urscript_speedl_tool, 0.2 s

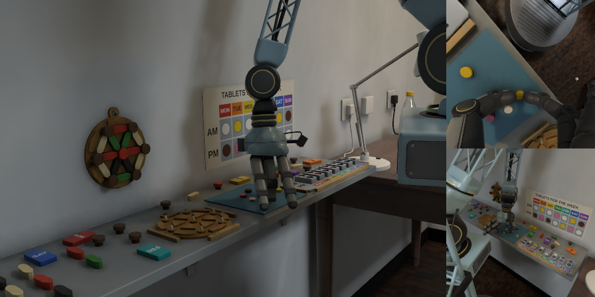R 93 329 1030, 2 99 -14, 9 -14 -99, 10, tips 0 -20 158, 30 125 157, 0 14 161, -30 124 157. Camera 340, -1 19 98, 100 4 0

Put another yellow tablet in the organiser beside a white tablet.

speedl(in_tool([0.000, 0.000, -0.004, 0.00, 0.00, 0.00]), a=5)
rq_move(243)
set_thumb([0.000, -0.007, -0.003])
set_index([0.000, -0.030, 0.025])
set_middle([0.000, 0.003, -0.008])
set_ring([0.000, -0.030, 0.026])
